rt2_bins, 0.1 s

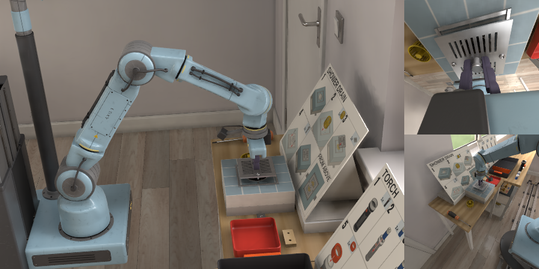R 575 -40 111, 0 0 -100, 0 -100 0, 17. Base. Camera 404 -1583 1078, 1 87 -49, 100 -5 -5

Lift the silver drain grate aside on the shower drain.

0 124 124 128 130 126 140 255 128 128 128
